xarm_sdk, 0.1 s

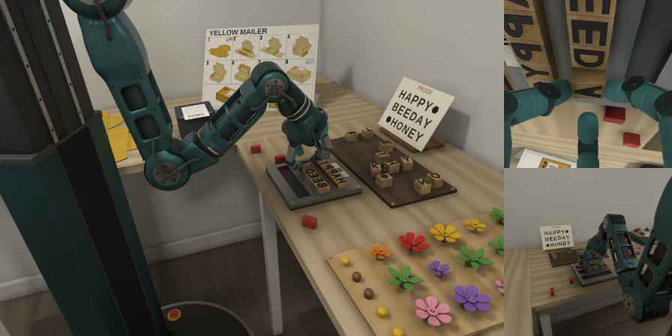R 389 177 901, -6 42 -91, -100 3 8, 27, tips 0 -23 153, 20 12 152, -16 9 150. Base. Camera 434 -594 1317, -19 85 -49, 98 17 -9
arm.set_servo_cartesian([388.8, 177.2, 901.5, 175.0, 24.6, -93.6])
arm.set_gripper_position(155)
arm.move_thumb(0.0, -23.5, 152.5)
arm.move_index(20.2, 11.7, 152.5)
arm.move_middle(-16.0, 9.2, 150.3)
base.move(0.0, 0.0, 0.0)

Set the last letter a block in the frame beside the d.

arm.set_servo_cartesian([387.7, 176.1, 898.1, 175.0, 24.6, -93.6])
arm.set_gripper_position(69)
arm.move_thumb(0.0, -19.1, 151.1)
arm.move_index(14.7, 8.0, 150.4)
arm.move_middle(-15.7, 9.4, 150.3)
base.move(-0.1, 0.0, 0.0)
